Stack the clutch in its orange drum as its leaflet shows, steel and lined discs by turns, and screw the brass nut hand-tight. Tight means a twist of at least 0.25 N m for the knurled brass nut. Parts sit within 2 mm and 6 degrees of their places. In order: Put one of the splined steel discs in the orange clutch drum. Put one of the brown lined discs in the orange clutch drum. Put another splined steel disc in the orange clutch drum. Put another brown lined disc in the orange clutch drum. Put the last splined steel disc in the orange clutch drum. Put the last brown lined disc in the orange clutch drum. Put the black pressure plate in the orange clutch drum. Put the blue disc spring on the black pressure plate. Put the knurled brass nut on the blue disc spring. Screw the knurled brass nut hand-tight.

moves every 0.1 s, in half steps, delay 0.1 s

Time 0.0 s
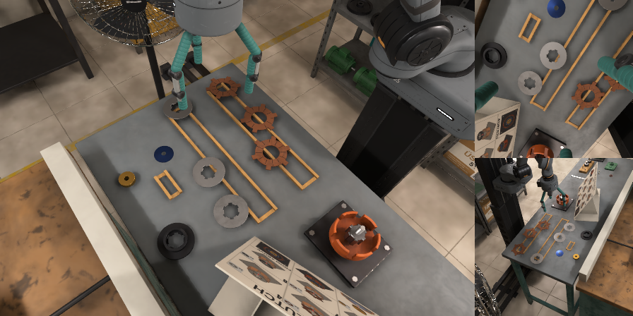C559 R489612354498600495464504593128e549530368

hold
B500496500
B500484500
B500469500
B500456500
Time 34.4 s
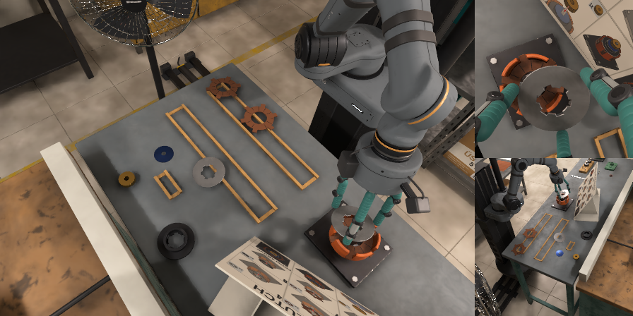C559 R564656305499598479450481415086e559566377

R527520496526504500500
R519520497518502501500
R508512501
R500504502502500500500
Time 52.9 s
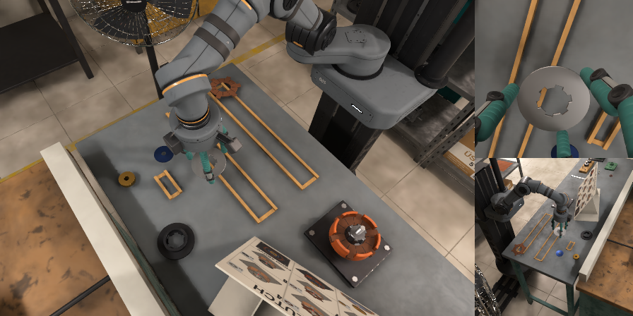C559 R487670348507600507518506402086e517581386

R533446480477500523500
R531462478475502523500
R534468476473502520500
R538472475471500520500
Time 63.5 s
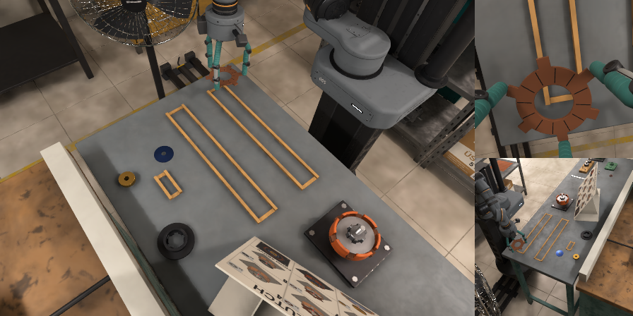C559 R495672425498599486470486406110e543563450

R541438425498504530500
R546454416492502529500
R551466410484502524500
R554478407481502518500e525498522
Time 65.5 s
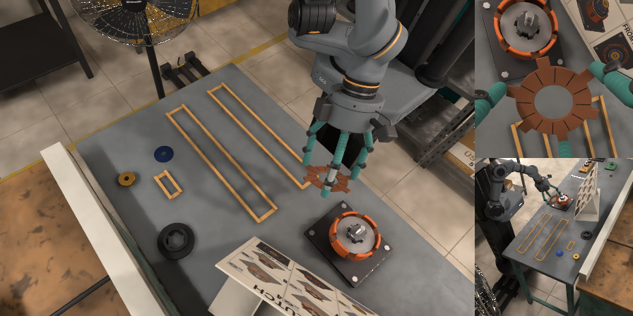C559 R555656327492592461464460415110e555564410

R551512426533500493500
R543514435535500495500
R538516445533502495500
R530518460525502497500
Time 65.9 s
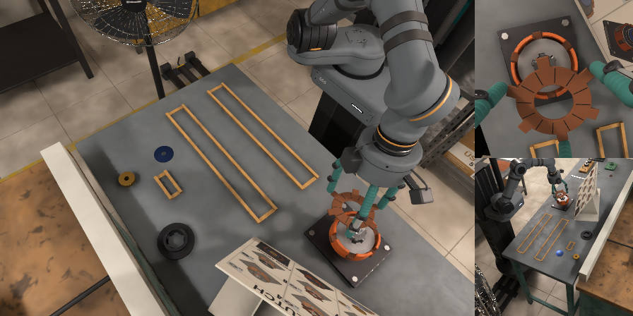C559 R566658310498599486462486409110e558573378

R522518473516500498500
R510510487508500499500
R502502498502500500500
hold
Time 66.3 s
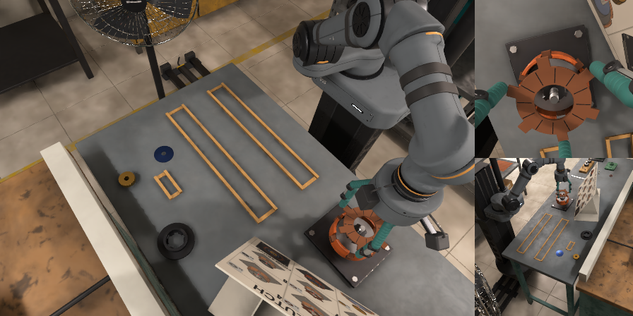C559 R571662304500600501461501408110e561579361

hold
hold
hold
R500512500
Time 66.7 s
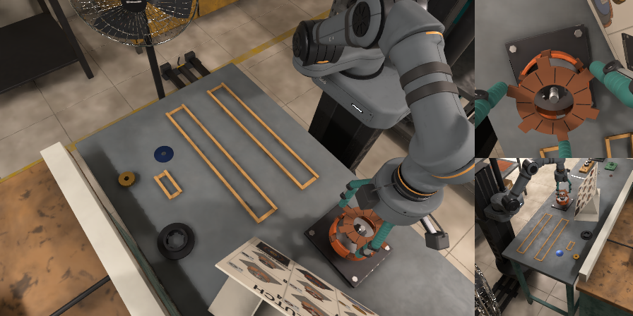C559 R571662304500600500461500408110e562579362

R498524500
R498532500
R500534500
R500528500
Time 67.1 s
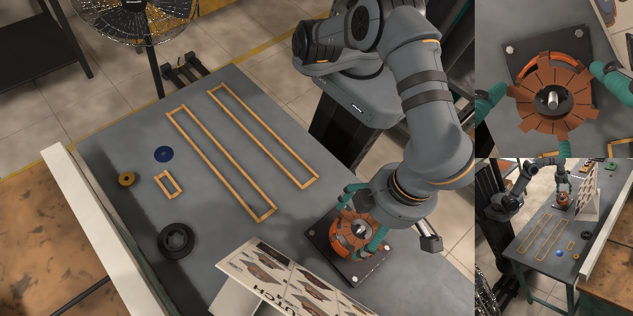C559 R570666304500600500461500408110e561581361

R500518500
R500514500
R500514500
R500516500
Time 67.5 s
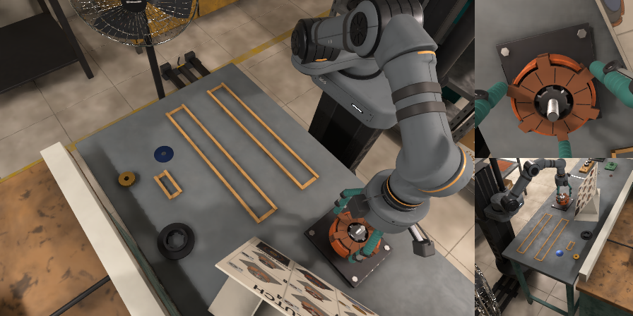C559 R570672304500600500461500408110e561583360

R500518500
R500512500
R500506500500500500514
R500502500500500500510
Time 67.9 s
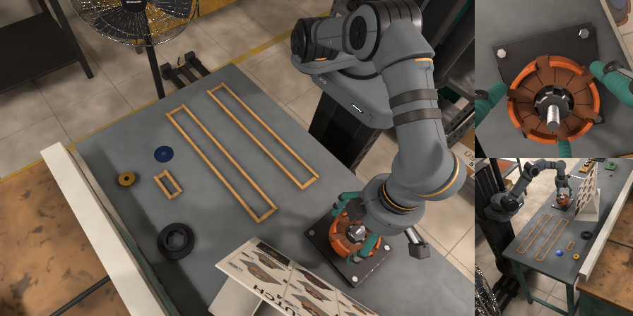C559 R571675304500600500461500408110e562584360

R500502500
hold
hold
hold
hold
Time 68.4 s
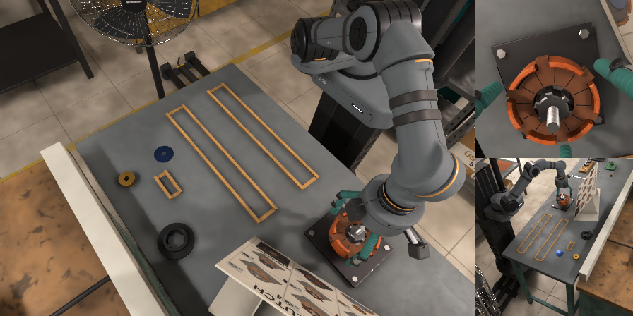C559 R570675304500600500461500408121e562584360

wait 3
R502476500
R500452502
R490426501496500499500
R478410499492500497500
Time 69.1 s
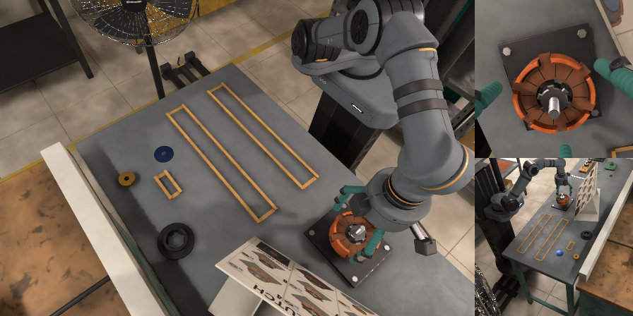C559 R570668304500600500461500408121e561582361

R466414499483500492500
R454432498473500488500
R448448499467500487500
R444462496465500489460
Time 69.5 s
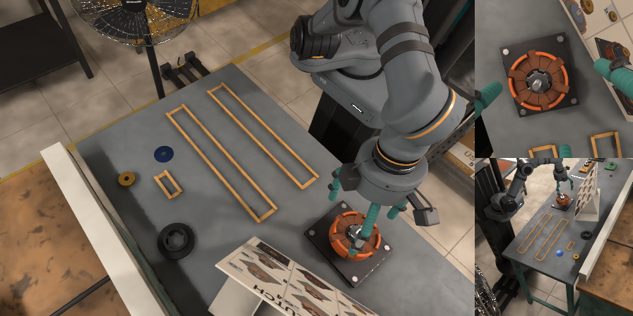C559 R562651303506598484461488409121e555574372

R438470495465500491460
R430476496465500493460
R413484498468502498460
R401490498473502502461
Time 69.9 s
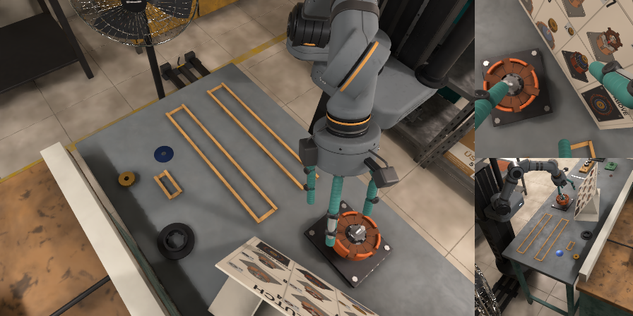C559 R547645302512590459460466415104e547570390

R395496497483502508500
R395500499492504511500e469514508
R395504499496504512500e466522497
R395508501496504512500e465516493
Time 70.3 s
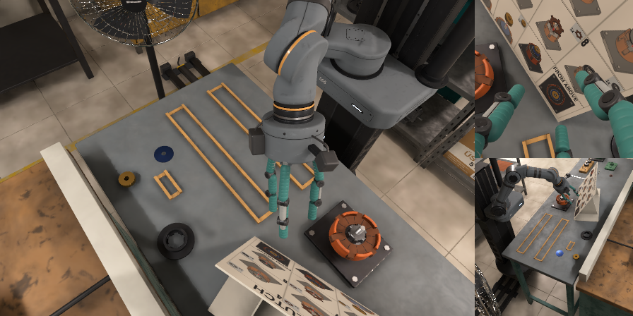C559 R525644302506586449461455420070e540571396

R395510501496504512500e463516491
R397514500498502512500
R397522502505504511500
R399528502513504510500
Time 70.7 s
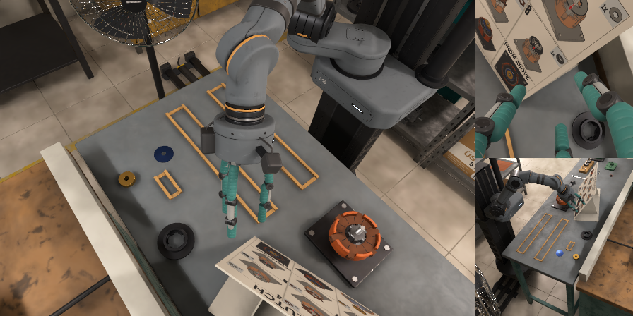C559 R501647303498586448463451421070e531575394

R405536503525502510500
R415540502533502509500
R427546502535504507500
R437552503536504505500
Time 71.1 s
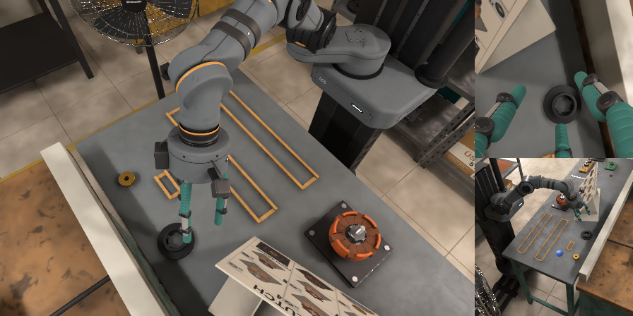C559 R481655303493594466464466413070e521583380

R447562505534502503500
R455572502532502500500
R472568500522502501500
R488556498510502501500
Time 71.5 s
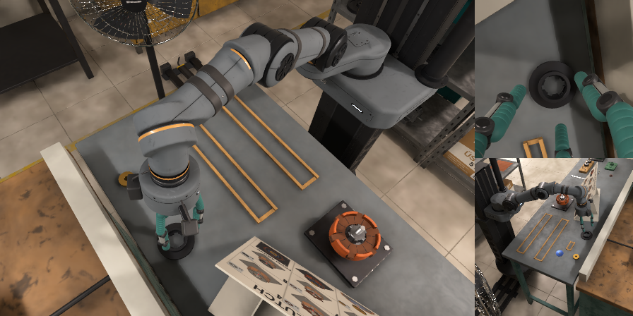C559 R470669305493599489463487408070e514598360

R494530503504500503500
hold
R501502496
hold
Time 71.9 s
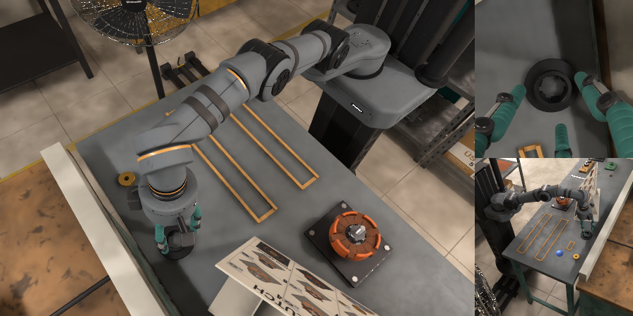C559 R469675305492599492463490408070e513603356

hold
hold
R498526502502502500500
R496550501
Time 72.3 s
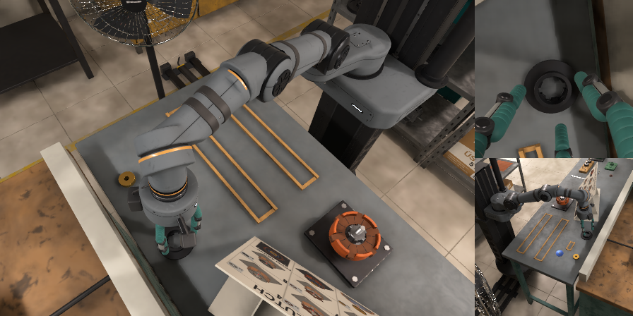C559 R469675305492599492463490408070e513603356

R496546499502500500500
R496528499
R498512500
R500506500
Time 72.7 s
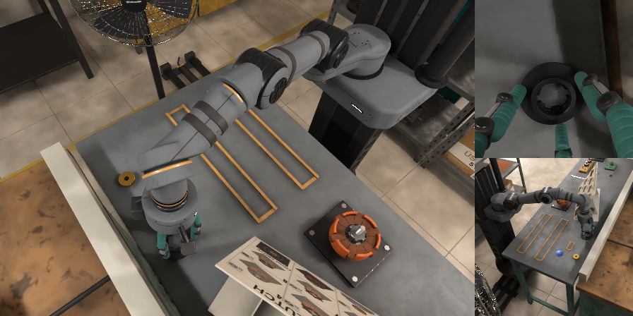C559 R468684305492599494463491408070e512607355

hold
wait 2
R500500500500500500475
hold
hold
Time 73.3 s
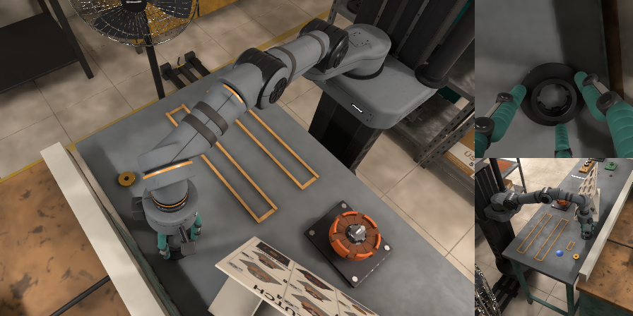C559 R468684305492599494463491408070e512608355

hold
hold
hold
hold
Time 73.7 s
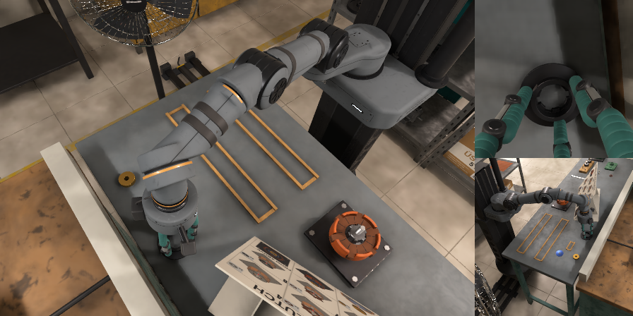C559 R468685305492599494463491408054e512608355

hold
R500496500
R500490500
R500480500
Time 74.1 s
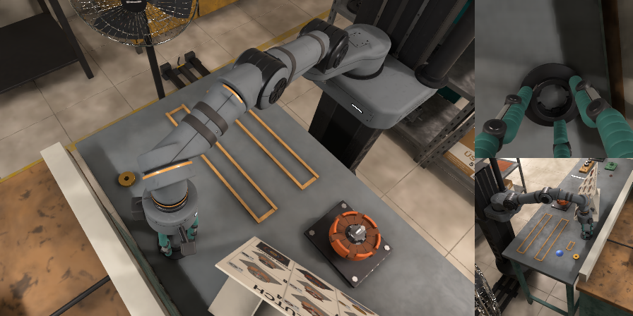C559 R468684305492599494463491408054e512608355

R502468502
R502470502
R502482500
hold
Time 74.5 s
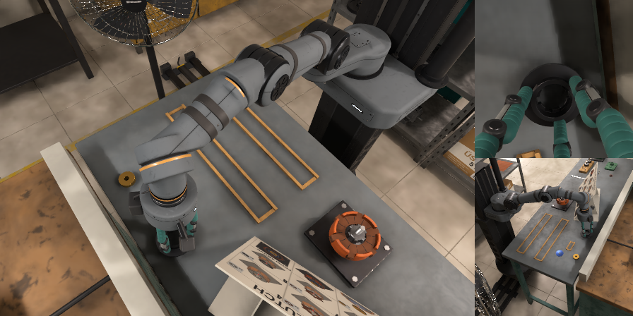C559 R469679305492599494463491408054e512605355

hold
R500498502
R500486502
R502464500
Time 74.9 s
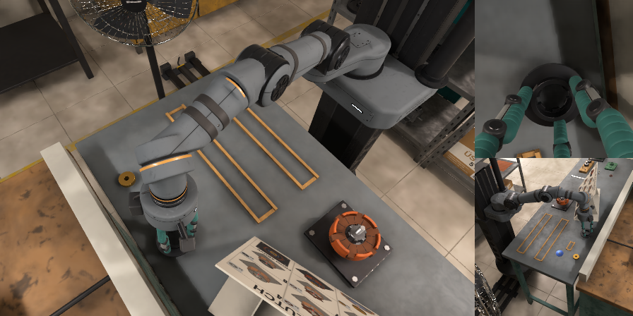C559 R469679305492599494463491408054e513605355

R510434499498500502500
R520410499495502505500
R530406502489504509500
R538418501482504512500
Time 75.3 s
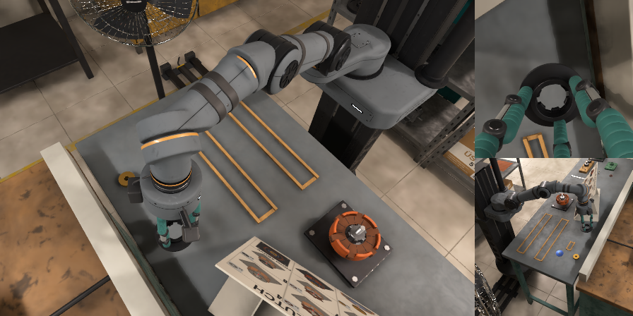C559 R471664304489599491462487408054e515598356

R544432500478506513500
R555444498474506514500
R567452497470508514500
R583462498466508509500
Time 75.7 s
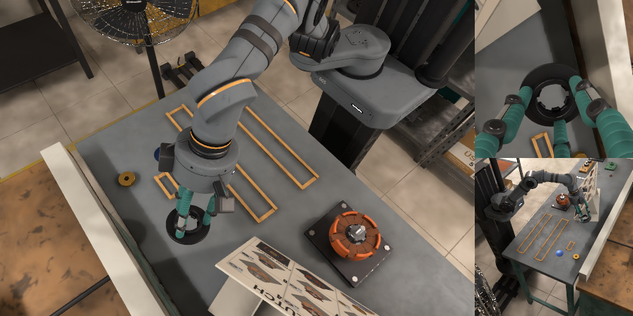C559 R482650304476593474461466415054e526580373

R595472497469508504500
R605484497477510495500
R610494495484510486500
R610498495490508482500
